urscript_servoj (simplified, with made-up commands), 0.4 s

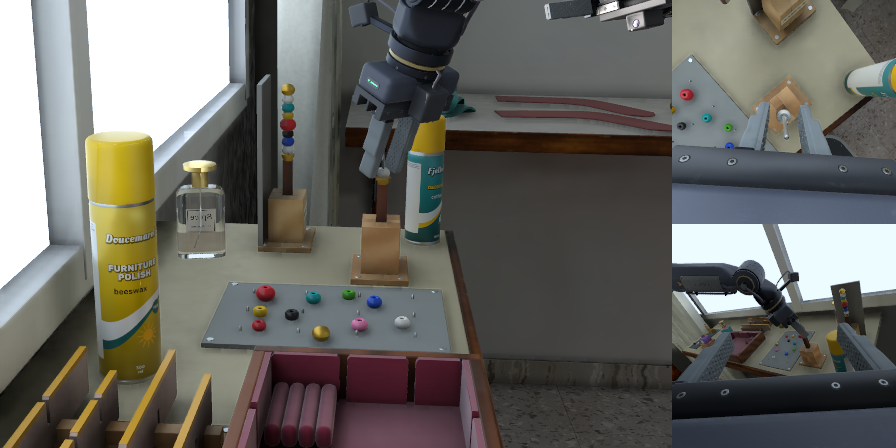R joints 76 -3 -6 140 64 93 39, 278 -301 310, 84 54 -7, 50 -82 -28, 110. L joints -13 65 38 77 116 -52 25, 532 -141 133, 24 -25 -94, -72 -69 0, 30. Torso joints 498. Camera 561 888 374, 2 -96 -29, -100 -3 2
right: servoj([1.3206, -0.0513, -0.0971, 2.4396, 1.1240, 1.6246, 0.6751])
right: rq_move(0)
left: servoj([-0.2258, 1.1370, 0.6625, 1.3515, 2.0289, -0.9068, 0.4389])
left: rq_move(186)
set_torso([0.498])

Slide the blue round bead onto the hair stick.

left: servoj([-0.2069, 1.1055, 0.6524, 1.4246, 2.0144, -0.8777, 0.4827])
